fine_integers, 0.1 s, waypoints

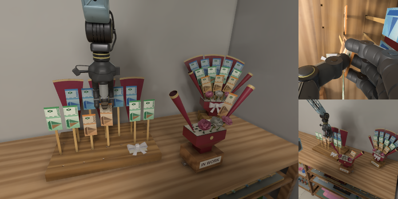R 820 85 250, 10 -2 -99, 97 -21 10, 0, tips 0 -9 174, 30 3 175, 0 12 178, -30 5 176. Base. Camera 188 232 490, 82 -47 -33, -49 -87 3
82029,8477,24965,23844,19245,1047,0,0,-878,17407,3034,296,17527,0,1169,17815,-3034,538,17617,0,0,0

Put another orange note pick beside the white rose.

81579,7835,25642,23744,19317,1158,0,0,65,16989,3034,105,17458,0,-36,17408,-3034,166,17462,-7,0,2
